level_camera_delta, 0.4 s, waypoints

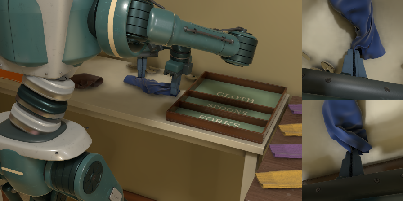R 88 696 1403, -9 99 4, 50 1 87, 2. L -29 694 1533, -3 100 -5, -97 -4 -23, 2. Base. Camera 719, 0 46 89, 100 -1 0

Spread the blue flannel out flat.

R508501513501492499501 L501501500501499500501 B500500500
